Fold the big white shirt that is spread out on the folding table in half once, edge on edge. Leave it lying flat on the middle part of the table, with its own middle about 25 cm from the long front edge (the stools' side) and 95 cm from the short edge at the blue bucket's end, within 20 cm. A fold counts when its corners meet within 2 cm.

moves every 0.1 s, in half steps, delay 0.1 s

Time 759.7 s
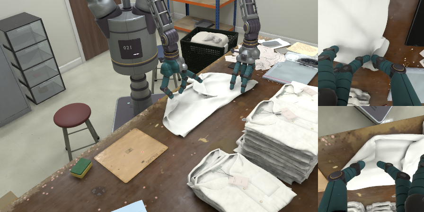C536 R502747618503600501580497560042t500464732i537665706m500534735r463664706e458568666 L614763660497600496561505579000t500515732i537376732m500487736r463375732e591587728

L498496502
L498494502
L502488500
L505482497
L509480494
L510482492
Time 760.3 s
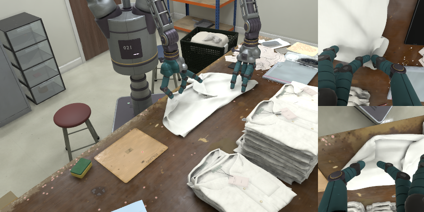C536 R502747618503600501580497560042t500464732i537665706m500534735r463664706e458568666 L615760659497600496561505579000t500515732i537376732m500487736r463375732e591586729

L512486489
L512488489
L514492489
L514494489
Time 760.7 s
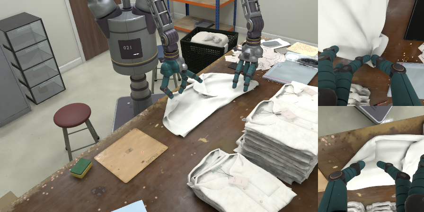C536 R502747618503600501580497560042t500464732i537665706m500534735r463664706e458568666 L618759656497600496562505579000t500515732i537376732m500487736r463375732e591587728

L514496489
L512494489
L506496492
hold
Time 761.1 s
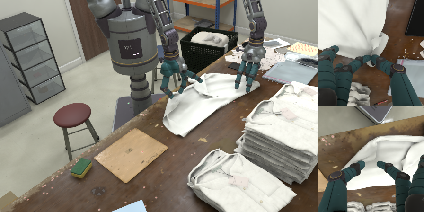C536 R502747618503600501580497560042t500464732i537665706m500534735r463664706e458568666 L621758654497600497561505579000t500515732i537376732m500487736r463375732e591589727

hold
hold
hold
hold
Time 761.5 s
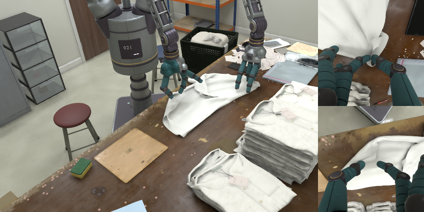C536 R502747618503600501580497560042t500464732i537665706m500534735r463664706e458568666 L621759654497600496561505579000t500515732i537376732m500487736r463375732e591589727

L498494502
hold
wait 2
L505494503
L512494506
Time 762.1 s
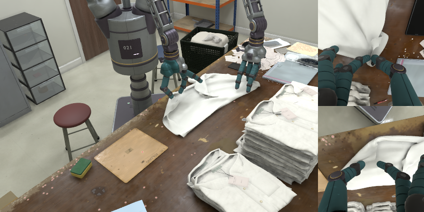C536 R502747618503600501580497560042t500464732i537665706m500534735r463664706e458568666 L621758654497600496561505579000t500515732i537376732m500487736r463375732e591589727

L516494507
L514496507
L512500508
L510502510
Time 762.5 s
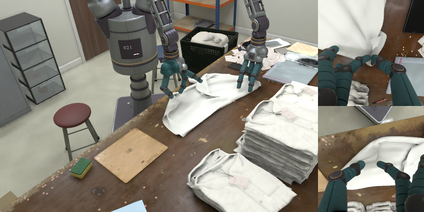C536 R502747618503600501580497560042t500464732i537665706m500534735r463664706e458568666 L624758655497600496562505579000t500515732i537376732m500487736r463375732e592590728

L508504510
L506504509
L504502507
hold
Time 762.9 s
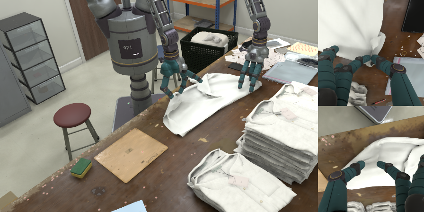C536 R502747618503600501580497560042t500464732i537665706m500534735r463664706e457568666 L626760656497600496561505579000t500515732i537376732m500487736r463375732e592592729

hold
L498496500
hold
hold
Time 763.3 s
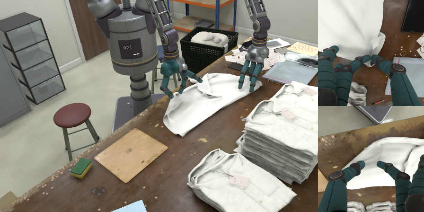C536 R502747618503600501580497560042t500464732i537665706m500534735r463664706e457568666 L626760656497600496561505579000t500515732i537376732m500487736r463375732e592592729

hold
Lt500479490i500498499m500534483r500498499
Lt500495495i500485492m500515491r500485493
Lt500516499i500473485m500488498r500478488
Lt500522499i500475485m500475499r500471482
Lt500528501i500479485m500471501r500479486
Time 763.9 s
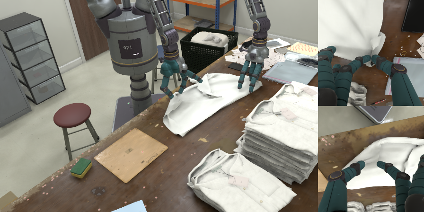C536 R502747618503600501580497560042t500464732i537665706m500534735r463664706e458568666 L626760656497600496561505579001t500517731i537362725m500487734r463363726e592592729

Lt500518501i500483487m500481501r500482486
Lt500509500m500493500
Lt500502500m500499500r500494495
Lm500501500
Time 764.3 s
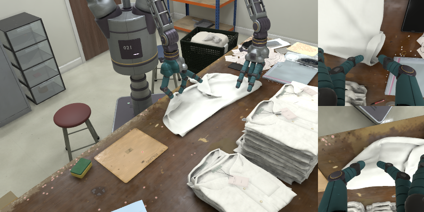C536 R502747618503600501580497560042t500464732i537665706m500534735r463664706e458568666 L626760656497600496561505579053t500542732i537337708m500460734r463339709e592592729

hold
L498498502
hold
L498494502
L498488500
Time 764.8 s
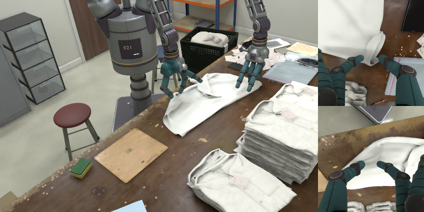C536 R502747618503600501580497560042t500464732i537665706m500534735r463664706e458568666 L626760657497600496561505579053t500542732i537336706m500461734r463336707e592592729

L496482501
L497472503
L498458502e498488511
L497442503
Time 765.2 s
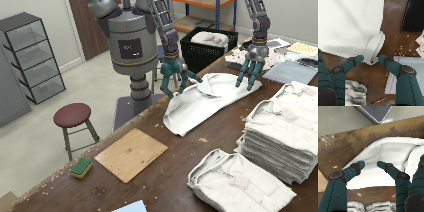C536 R502747618503600501580497560042t500464732i537665706m500534735r463664706e458568666 L626757657498600496561504579052t500542732i537336706m500461734r463336707e592588730

L493440506498494500500
L490450508496480501500
L486472518496468501500
L482486520494464501500
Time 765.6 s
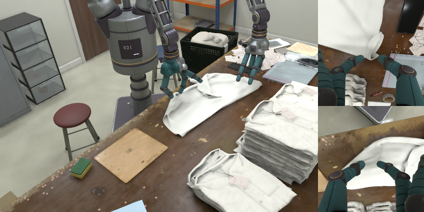C536 R502747618503600501580497560042t500464732i537665706m500534735r463664706e458568666 L625747657498600495557505582052t500542732i537336706m500461734r463336707e590581733

L482492520492464502500
L482494520494464501500
L480494521494464501500
L478494519494464501500e495484503
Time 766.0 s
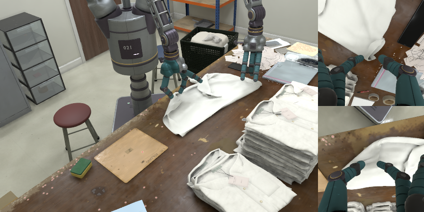C536 R502747618503600501580497560042t500464732i537665706m500534735r463664706e458568666 L622746661500599490533509594052t500542732i537336706m500461734r463336707e587574734

L480494521494464501500e495484503
L480496521494464501500e491482496
L480494519494464499500e489480488
L478494519494464499500e488480484
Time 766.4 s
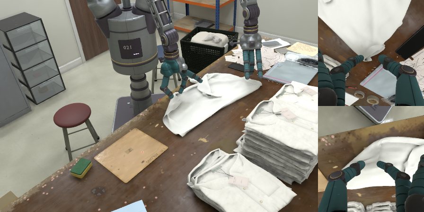C536 R502747618503600501580497560042t500464732i537665706m500534735r463664706e458568666 L619746665503599486506514599052t500542732i537336706m500461734r463336707e584567734

L480492519494464499500e486478476
L478496521494464501500e485480469
L478496519494464501500
L478496519496466501500
